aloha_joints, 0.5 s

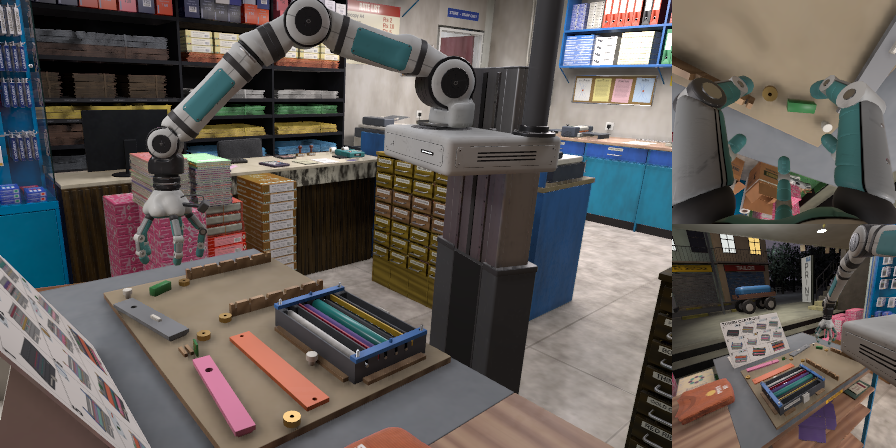R joints 7 64 71 6 43 -10, 713 -64 98, 3 7 -100, 100 -4 3, 110, tips 0 -66 147, 57 -19 147, 35 49 147, -36 50 147, -58 -19 147. Torso joints 886. Base. Camera 689 1080 485, -30 -91 -27, -95 31 2
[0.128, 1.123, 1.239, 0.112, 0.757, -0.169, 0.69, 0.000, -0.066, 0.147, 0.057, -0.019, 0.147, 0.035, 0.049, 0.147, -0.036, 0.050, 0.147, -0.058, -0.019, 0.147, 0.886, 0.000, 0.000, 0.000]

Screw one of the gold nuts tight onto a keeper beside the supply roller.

[0.105, 1.146, 1.308, 0.006, 0.683, -0.624, 0.46, 0.000, -0.050, 0.147, 0.035, -0.011, 0.147, 0.023, 0.031, 0.147, -0.024, 0.033, 0.147, -0.037, -0.012, 0.147, 0.886, 0.000, 0.000, 0.000]
